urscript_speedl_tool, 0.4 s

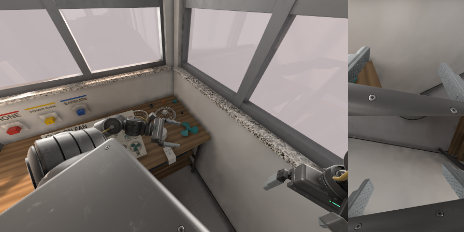R 313 372 57, 0 100 0, -77 0 64, 110. L 16 461 342, 97 24 -2, -6 14 -99, 110. Base. Head 40 45. Camera 708, 0 70 71, 100 0 0

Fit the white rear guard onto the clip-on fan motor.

speedl(in_tool([0.000, 0.000, 0.000, 0.00, 0.00, 0.00]), a=5) # right
rq_move(0) # right
speedl(in_tool([-0.117, -0.189, -0.098, 1.03, -0.70, -0.50]), a=5) # left
rq_move(129) # left
set_base([0.000, 0.000, 0.000])
set_head([0.00, 0.00])
